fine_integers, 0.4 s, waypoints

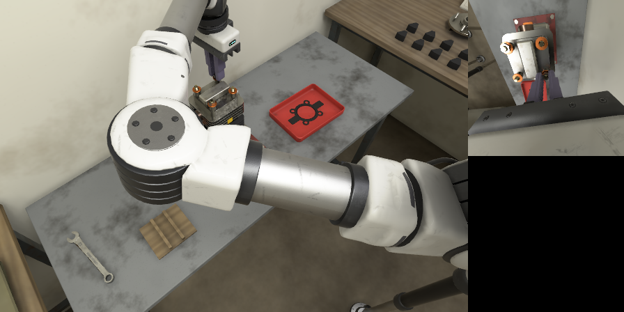R 764 -12 977, 1 0 -100, 99 11 1, 12. Base. Camera 305 287 1458, 45 -32 -84, -63 -77 -4
76351,-1217,97660,20890,23339,105,1210,0,0,0

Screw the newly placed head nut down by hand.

76373,-1197,97682,25056,18779,71,0,-3,21,1
